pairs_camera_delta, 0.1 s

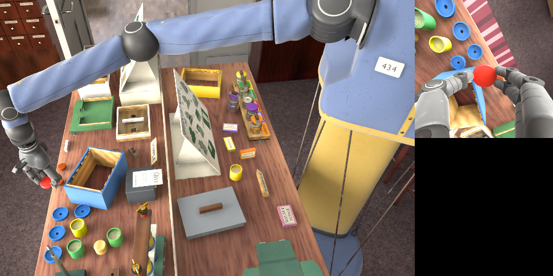R -578 154 1273, 0 69 72, -89 -33 31, 42, tips 0 -33 176, 15 32 178, -15 32 178. Base. Camera 1956, 0 -70 -72

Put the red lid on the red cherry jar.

position x=+2 y=-2 z=+2 grip=-15 thumb thumb_x=+0 thumb_y=+26 thumb_z=-10 index index_x=+0 index_y=-20 index_z=-6 middle middle_x=+0 middle_y=-22 middle_z=-7 | base forward=+0 left=+0 turn_left=+0.0
